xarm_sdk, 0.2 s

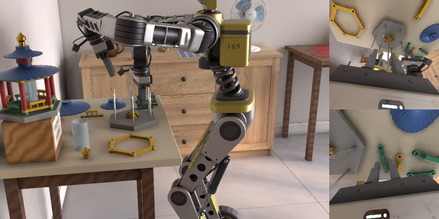R 317 41 836, 0 1 -100, 51 -86 -1, 26. L 365 248 1015, -32 -12 -94, 36 -93 0, 37. Base. Camera -168 1593 1358, 23 -92 -33, -97 -23 -2
right.set_servo_cartesian([316.9, 41.3, 836.3, -179.7, -0.2, 30.9])
right.set_gripper_position(198)
left.set_servo_cartesian([364.8, 247.7, 1014.9, -179.9, 20.0, 21.4])
left.set_gripper_position(288)
base.move(0.0, 0.0, 0.0)

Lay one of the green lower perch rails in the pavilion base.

right.set_servo_cartesian([316.7, 41.2, 831.4, -180.0, -0.4, 30.8])
base.move(-0.2, 0.0, 0.0)
